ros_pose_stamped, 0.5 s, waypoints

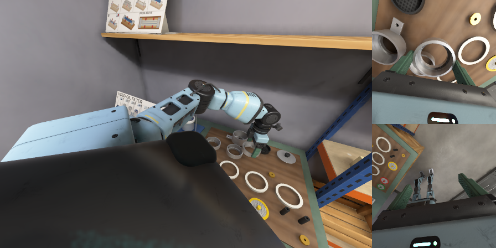R 431 -259 483, 0 0 -100, 0 -100 0, 110. L 581 317 103, 0 0 -100, -57 -82 0, 89. Base. Head 64 38. Camera 85 78 598, 34 71 -62, 90 -44 0
right_pose: {position: {x: 0.4313, y: -0.2591, z: 0.4830}, orientation: {x: 1.000, y: 0.001, z: 0.001, w: 0.002}}
right_gripper: {position: 0.1100}
left_pose: {position: {x: 0.5808, y: 0.3174, z: 0.1035}, orientation: {x: -0.953, y: 0.302, z: -0.001, w: 0.000}}
left_gripper: {position: 0.0894}
base: {forward: 0.0000, left: 0.0000, turn_left: 0.000}
head: {pan: 1.118, tilt: 0.664}

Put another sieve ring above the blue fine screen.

right_pose: {position: {x: 0.4314, y: -0.2591, z: 0.4830}, orientation: {x: 1.000, y: 0.001, z: 0.001, w: 0.003}}
left_pose: {position: {x: 0.4596, y: 0.4682, z: 0.1589}, orientation: {x: -0.953, y: 0.301, z: 0.000, w: -0.001}}
left_gripper: {position: 0.0820}
base: {forward: 0.0003, left: 0.0000, turn_left: 0.000}
head: {pan: 1.116, tilt: 0.664}
